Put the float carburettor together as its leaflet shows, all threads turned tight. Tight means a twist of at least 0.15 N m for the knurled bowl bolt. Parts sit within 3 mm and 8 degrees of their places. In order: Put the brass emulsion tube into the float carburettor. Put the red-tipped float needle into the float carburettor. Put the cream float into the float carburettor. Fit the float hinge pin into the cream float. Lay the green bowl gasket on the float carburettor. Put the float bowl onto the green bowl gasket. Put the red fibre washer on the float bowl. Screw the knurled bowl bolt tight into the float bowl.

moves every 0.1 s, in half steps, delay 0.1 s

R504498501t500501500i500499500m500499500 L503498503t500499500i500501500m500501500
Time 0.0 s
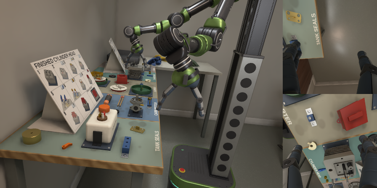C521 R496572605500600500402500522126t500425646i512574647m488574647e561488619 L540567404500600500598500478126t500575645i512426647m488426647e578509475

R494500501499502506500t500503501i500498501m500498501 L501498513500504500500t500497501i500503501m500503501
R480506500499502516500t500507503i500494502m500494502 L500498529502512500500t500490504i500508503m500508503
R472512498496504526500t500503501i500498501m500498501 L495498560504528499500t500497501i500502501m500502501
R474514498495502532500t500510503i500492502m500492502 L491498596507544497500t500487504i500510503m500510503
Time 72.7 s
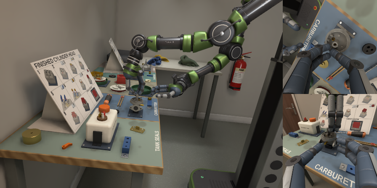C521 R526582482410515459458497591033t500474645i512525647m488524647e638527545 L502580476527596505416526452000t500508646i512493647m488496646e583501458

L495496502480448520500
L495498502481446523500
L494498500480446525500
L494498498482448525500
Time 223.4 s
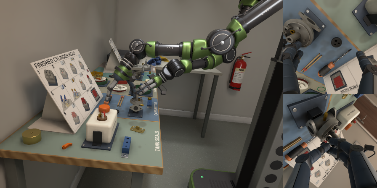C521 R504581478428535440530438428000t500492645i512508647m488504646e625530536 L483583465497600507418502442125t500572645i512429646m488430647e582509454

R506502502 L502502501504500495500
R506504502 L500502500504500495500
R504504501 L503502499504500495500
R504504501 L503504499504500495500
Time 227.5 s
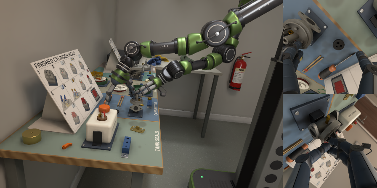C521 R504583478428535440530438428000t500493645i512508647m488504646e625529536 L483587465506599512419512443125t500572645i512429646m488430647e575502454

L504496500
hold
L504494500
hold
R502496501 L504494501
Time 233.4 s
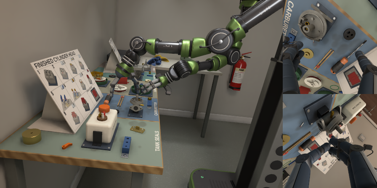C521 R511580486419533451521438425000t500493645i512508647m488504646e634533540 L486581475505599510412509454119t500568646i512433647m488432647e583509457

R509496505 L499444491498478499500t500489502i500508502m500508502
L504454489497458497500t500499500i500501500m500501500
R506498502 L508470486496440494500t500493501i500506501m500506501
L510482485494426493500t500503498i500499499m500498498
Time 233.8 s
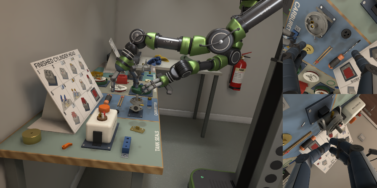C521 R512580487419533451521438425000t500493645i512508647m488504646e635533541 L486573473504599510416509446105t500560647i512439648m488438648e582509457

L511490483492418493500t500498500i500501500m500501500
R499500502503496499500 L511494481492414493500t500488501i500510501m500509501
R497500503506492496500 L511494481492412493500t500500499i500501499m500502499
R492500504511486493500 L514496480493410495500m500501499
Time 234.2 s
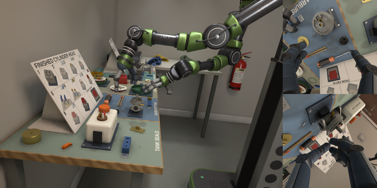C521 R512580487419533451521438425000t500493645i512508647m488504646e636533541 L487571471504599509445510417100t500558647i512441648m488440648e578504459

R490502505516480491500 L514496480493410495500t500501499i500500499m500499499
R487502506521476489500 L516496480494410498500t500501499i500500499m500500499
R484502509524472488500 L516494480494412498500t500496500i500503500m500503500
R484504509525470486500 L516494480497412501500t500500499i500501500m500501500
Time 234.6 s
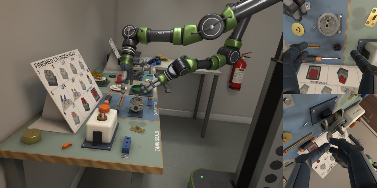C521 R510581487425540446525442422000t500493645i512508647m488504646e633533541 L488571468503600508489508401098t500557646i512443647m488442647e571495460

R484504509525470486500 L517494478499412504500t500495500i500504500m500503500
R484504509526470486500 L517494477501412509500t500500499i500501500m500502500
R485504507526470486500 L519496477505412515500t500496500i500503500m500503500
R483502506526470486500 L520496480509416522500t500501500i500501500
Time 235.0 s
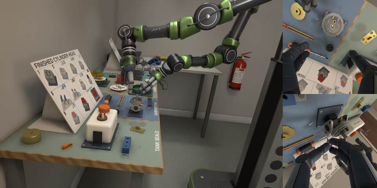C521 R508582488438552442534450420000t500493645i512508647m488504646e628531540 L490571465497600507535508407092t500554646i512446647m488444647e566487459

R485504507526470486500 L522496481514420531500t500499500i500502500m500502500
R483506506525472486500 L522496481518424537500t500497500i500502500
R483510504521476489500 L522496482523426541500t500498500i500502500m500502500
R485520499514482490500 L520498482525426537500t500495500i500503500m500503500
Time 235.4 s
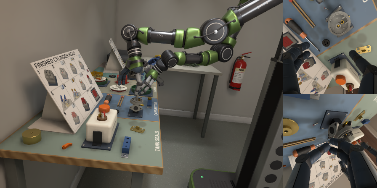C521 R505583489451564441543459420000t500493645i512508647m488504646e621529538 L492570462480598508569521431089t500553645i512447647m488446647e576503454

R488528498510488495500 L517498483527426531500t500490500i500508500m500508500
R488536493 L515498482529424519500t500498500i500501500m500501500
R490542492 L513496483529424507500t500494500i500505500m500505500
R488542491 L513496483530424499500t500503500i500499500m500500499
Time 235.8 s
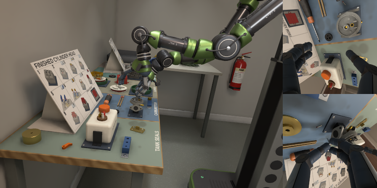C521 R503586489459570442548462421000t500493645i512508647m488504646e615526537 L493570460461591509583540461078t500546645i512452647m488451647e588515449

R490540492 L513498483531426497500t500501500i500501500m500502500
R492532493 L513498482532426495500
R496524494 L513496483532424495500t500499500
L513496483530422488500t500496500i500503500m500503500
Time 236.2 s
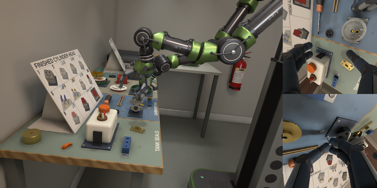C521 R501594488459570442549463421000t500493645i512508647m488504646e611523535 L495570457456590506590543509077t500547646i512453647m488453647e590517445

L513496483527422478500t500498500
L511496483523424468500t500494500i500505500m500505500
L508494484519426460500t500499498i500503498m500503498
L506496485517426455500t500496499i500503500m500503500
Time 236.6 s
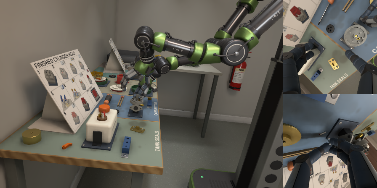C521 R501595487459570442549463421000t500493645i512508647m488504646e609522534 L497570454463593503581531550071t500544646i512455647m488456647e590517442

L506494485512424456500t500500497i500502497m500502497
L508494486509422459500t500497500i500503500m500503500
L511494483505420463500t500500497i500502496m500502496
L513496483505418470500t500497499i500502500m500502500
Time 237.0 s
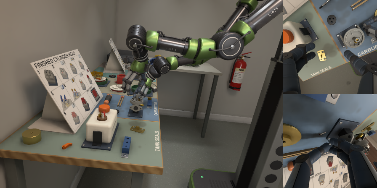C521 R500596487459570442548463421000t500493645i512508647m488504646e609522534 L497569451484599500559510580065t500541643i512459645m488459645e583511439

L513496483502414477500t500491498i500507499m500506499
L513496483500412487500t500499499i500500499m500499500
L513496483498412493500t500493498i500505498m500505498
L513496483498412499500t500504496i500498495m500498495
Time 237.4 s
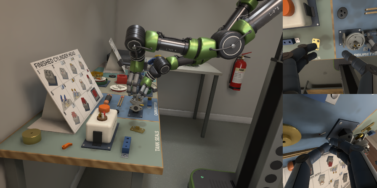C521 R501595487459570442548463421000t500493645i512508647m488504646e610522534 L499569448499600498519502598055t500535642i512464644m488463644e583511437

L515496482497410501500t500499499i500500499m500501500
L515496482497410503500t500490496i500507498m500507498
L515496482496410505500t500499495i500501495m500502495
L513498483498414506500t500497498i500503498m500503498
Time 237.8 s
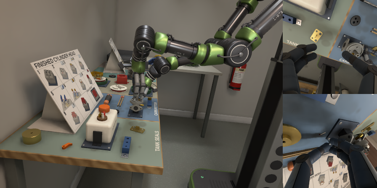C521 R501595487459570442548463421000t500493645i512508647m488504646e610522534 L501569445501600496472504596051t500534639i512465641m488465642e592518437

L512498485498418506500t500506497i500496496m500496496
L511498489498432506500t500499498i500501499m500500499
L509496493499450504500t500489495i500508497m500508497
L506496496499470504500t500500499i500500499m500499500
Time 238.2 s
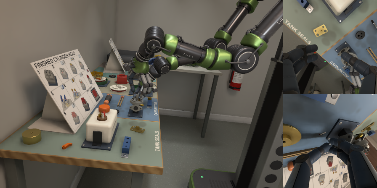C521 R501595487459570442548463421000t500493645i512508647m488504646e609522534 L502569443501600496437504578050t500533635i512466637m488466637e600523438

Lt500496498i500503498m500503498
Lt500506497i500497495m500498494
Lt500506500i500496499m500497498
Lt500507501
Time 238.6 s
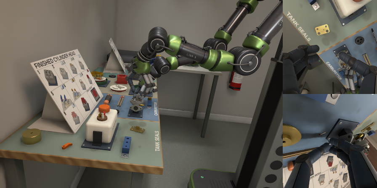C521 R501595487459570442548463421000t500493645i512508647m488504646e609522534 L503569442500600495425503566041t500529632i512470635m488470635e602525438

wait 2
Lm500499500
R504500501
R503502503
R503506503t500501500i500496499
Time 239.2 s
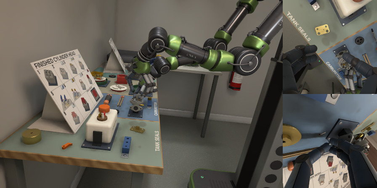C521 R501595487459570442548463421000t500493645i512508647m488504646e609522534 L503569442500600495424503565052t500535633i512466634m488466634e602525438

R503510503
R503512503
R503514503
R504510506
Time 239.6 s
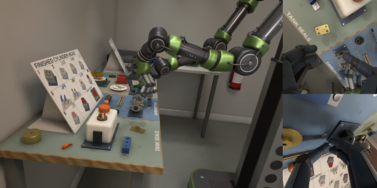C521 R501597487459570442548463421000t500492645i512507647m488504646e609522534 L503569442500600495424503565052t500535633i512466634m488466634e602525438

R506506507
R509502505
R511500506
R511498504
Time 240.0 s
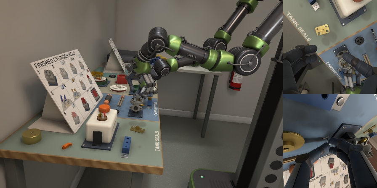C521 R501599488459570442548463421000t500492645i512507647m488504646e609522534 L503569442500600495424503565052t500535633i512466634m488466634e602525438

R511498506
R511498506
R511498506
R511498504
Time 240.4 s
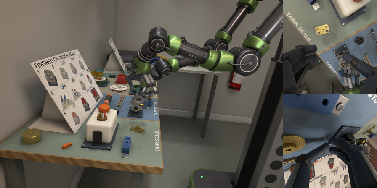C521 R503599488459571442548463421000t500492645i512507647m488504646e611523535 L503569442500600495424503565052t500535633i512466634m488466634e602525438

R509498504
R507498503
hold
hold
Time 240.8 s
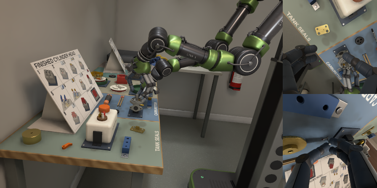C521 R504599489459571442548463421000t500492645i512507647m488504646e612524535 L503569442500600495424503565052t500535633i512466634m488466634e602525438

hold
R504498501
R506498502
R509498505
R511498506
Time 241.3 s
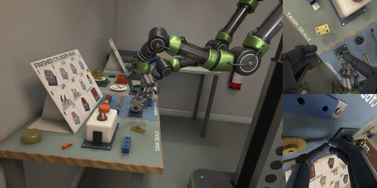C521 R504599489459570442548463421000t500492645i512507647m488504646e613524536 L503569442500600495424503565052t500535633i512466634m488466634e602525438

R512498507
R512498507
R512498507
R512500507
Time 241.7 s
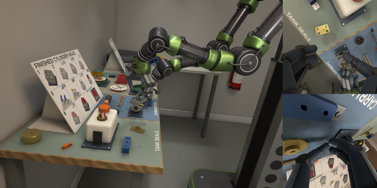C521 R505599490459570442549463421000t500492645i512507647m488504646e614525536 L503569442500600495424503565052t500535633i512466634m488466634e602525438

R512500507
R511498504
R511498504
R511498504
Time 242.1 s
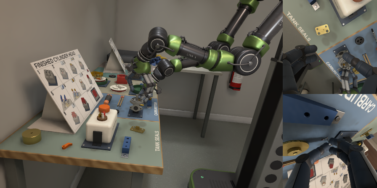C521 R507599491459570442548463421000t500492645i512507647m488504646e616526537 L503569442500600495424503565052t500535633i512466634m488466634e602525438

R511498504
hold
R503494503
R499492502
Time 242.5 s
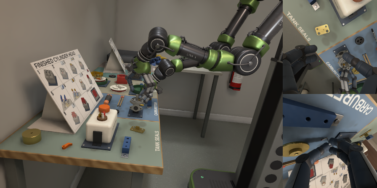C521 R508599491459570442548463421000t500492645i512507647m488504646e618527538 L503569442500600495424503565052t500535633i512466634m488466634e602525438

R499488502
R500488500
R502488501
R502490501
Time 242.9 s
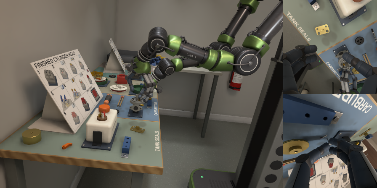C521 R508597491459570442548463421000t500492645i512507647m488504646e618527538 L503569442500600495424503565052t500535633i512466634m488466634e602525438

hold
hold
hold
hold
R504488501501500498500 L510498508507502503500
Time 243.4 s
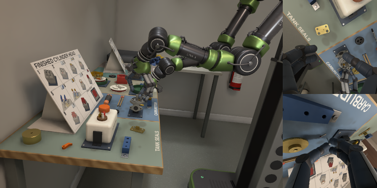C521 R508597491459570442548463421000t500492645i512507647m488504646e618527538 L503569442500600495424503565052t500535633i512466634m488466634e602525438

R505476504501498498500 L519496518516504508500
R509456510505492498500 L536496535532510516500
R514440518510486495500 L551494551546514526500
R520430527516476491500 L561492564558518533500
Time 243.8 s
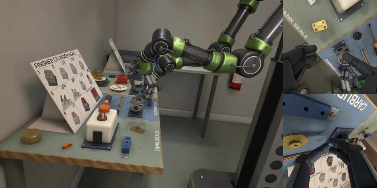C521 R508593492461572442550464421000t500492645i512507647m488504646e619528538 L505568445495600505426493567052t500535633i512466634m488466634e605526438

R526426533521466489500 L569490571565520537500
R528428540525458486500 L571490574568520541500
R531432544525454484500 L572492576569518545500
R531434548523452483500 L571492578568518547500
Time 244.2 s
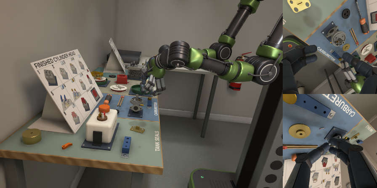C521 R512582497475580445561469427000t500492645i512507647m488504646e620528540 L515567457479590538438458566053t500536633i512466634m488466634e621532437

R532436546522452482500 L571494578568516547500
R534438547519452484500 L568494575565514548500
R532442544517454483500 L564496569562512547500
R526452538512462485500 L552496556552508539500
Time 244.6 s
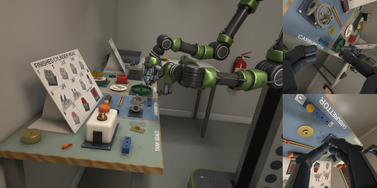C521 R517573504495587451575471440000t500492645i512507647m488504646e617527541 L525566469464564568459424550053t500536633i512466634m488466634e636535439

R519464529509470488500 L540496543538506529500
R513478518 L524496526525502518500
hold
R503494503501496498500
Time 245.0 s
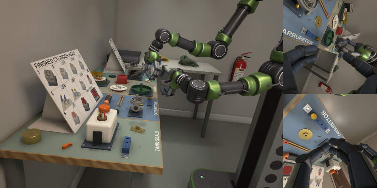C521 R520568508508589456581468451000t500492645i512507647m488504646e614526542 L531565476458543580473410534053t500536633i512466634m488466634e642536440

hold
hold
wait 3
L501500503
hold
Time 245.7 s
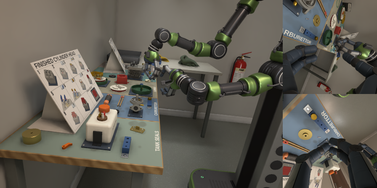C521 R520567508509589456581468452000t500492645i512507647m488504646e613526542 L531565476458541581474409533053t500536633i512466634m488466634e642536440

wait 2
R504500501 L502500501
R504508501e498508499 L502508501e496510499
R504522501e498524499 L502522501e496524499
R502540501e498540499 L502540501e496542499
R502558501e498552499 L502558501e494552500
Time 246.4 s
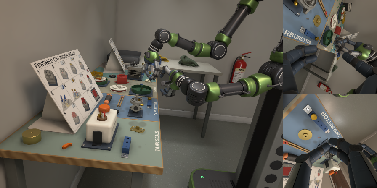C521 R521569508509589456581468452000t500492645i512507647m488504646e614527542 L531566476458541581474409533053t500536633i512466634m488466634e642537440

R502566501e498556499 L502566501e494556500
R502564501e498556499 L502564501e494558500
R502562501e498556499 L502560501e496558499
R502558501e498558499 L502558501e496558499
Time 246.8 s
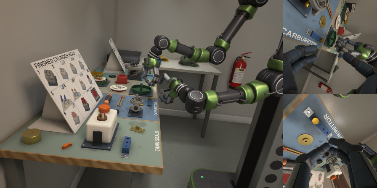C521 R521578508509589456581468452000t500492645i512507647m488504646e614535542 L531576476458541581474409533053t500536633i512466634m488466634e641545440

R502556501e498558499 L502556501e496558499
R502554501e498558499 L502554501e496558499
R502550501e498556499 L502550501e498558499
R502540501e496554499 L502540501e500556500
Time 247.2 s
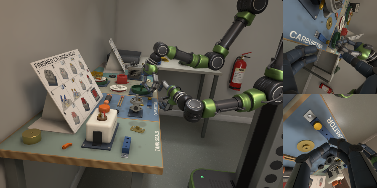C521 R521587508509589456581468452000t500492645i512507647m488504646e614544542 L531585476458541581474409533053t500536633i512466634m488466634e641554440

R502524501
hold
hold
L504502501
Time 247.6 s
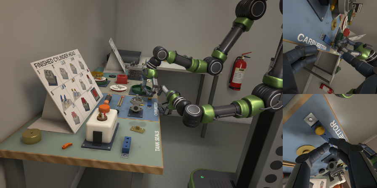C521 R520592508509589456581468452000t500492645i512507647m488504646e614551542 L531590476458541581474409533053t500536633i512466634m488466634e642560440

hold
hold
hold
R502504501
R502506501
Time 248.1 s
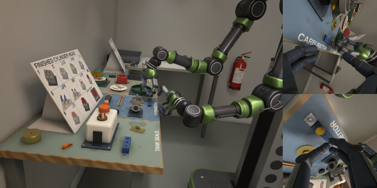C521 R521592508509589456581468452000t500492645i512507647m488504646e613551542 L531590477458541581474409533053t500536633i512466634m488466634e642561440

R500512500
R501514498
R501516498
R501514498
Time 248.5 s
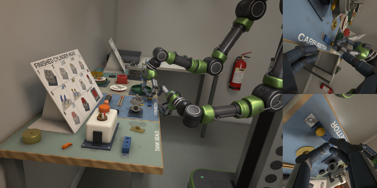C521 R520594508509589456581468452000t500492645i512507647m488504646e614551542 L531590477458541581474409533053t500536633i512466634m488466634e642561440

R502512501
R502508501
hold
hold
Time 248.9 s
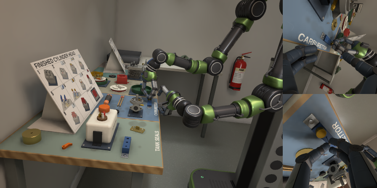C521 R520596508509589456581468452000t500492645i512507647m488504646e614551542 L531590476458541581474409533053t500536633i512466634m488466634e642561440

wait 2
R502500501
hold
R502502501
R502502501
R502504501
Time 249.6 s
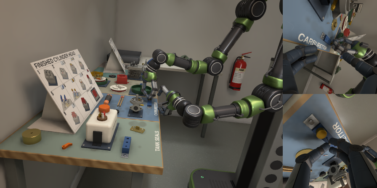C521 R520597508509589456581468452000t500492645i512507647m488504646e614551542 L531590476458541581474409533053t500536633i512466634m488466634e642561440

R502504501
R502506501
R502506501
R502506501
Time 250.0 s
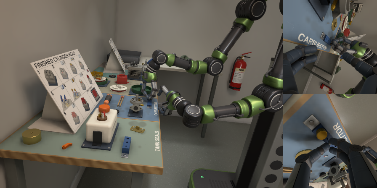C521 R520597508509589456581468452000t500492645i512507647m488504646e614551542 L531590476458541581474409533053t500536633i512466634m488466634e642561440

R502504501
hold
hold
hold
Ri500498499
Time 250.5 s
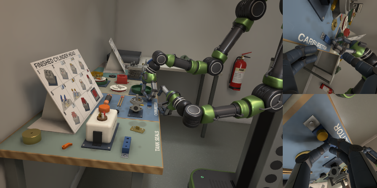C521 R520598508509589456581468452000t500492645i512507647m488504646e614551542 L531590476458541581474409533053t500536633i512466634m488466634e642561440

Rt500501500i500499500
Rt500499500i500501500m500501500
Rt500498500i500502500m500503500
Rt500496500i500503500m500504500
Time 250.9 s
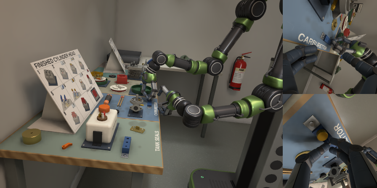C521 R520598508509589456581468452000t500491646i512508647m488505645e614551542 L531590476458541581474409533053t500536633i512466634m488466634e642561440

Rt500495500i500504500m500505500
Rm500504501
Rt500498500m500504501
hold
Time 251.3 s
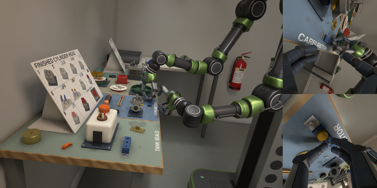C521 R520598508509589456581468452007t500487646i512512647m488509646e614551542 L531590476458541581474409533053t500536633i512466634m488466634e642561440

hold
Rt500498500i500502499m500503500
R502496501m500503500
R502492501t500497500i500504500m500504500
R502484501t500497500m500504500
